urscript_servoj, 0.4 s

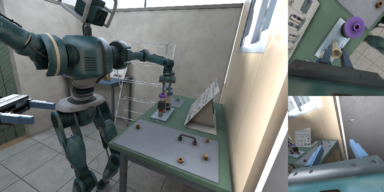R joints -9 128 -64 130 71 76 3, 320 -362 265, 82 57 -4, 57 -82 0, 80. L joints 95 102 -101 122 95 -74 -37, 324 407 159, 14 -21 -97, -83 -56 0, 27. Torso joints 403. Base. Camera 767 -505 458, -54 78 -31, 81 59 7
servoj([-0.1486, 2.2330, -1.1189, 2.2638, 1.2403, 1.3240, 0.0500]) # right
rq_move(70) # right
servoj([1.6570, 1.7727, -1.7622, 2.1294, 1.6497, -1.2844, -0.6436]) # left
rq_move(192) # left
set_torso([0.403])
set_base([0.000, 0.000, 0.0000])

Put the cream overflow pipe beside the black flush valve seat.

servoj([-0.1487, 2.2315, -1.1200, 2.2626, 1.2393, 1.3251, 0.0497]) # right
servoj([1.6569, 1.7698, -1.7569, 2.1290, 1.6510, -1.2919, -0.6402]) # left
rq_move(162) # left
set_base([0.000, 0.000, -0.0001])
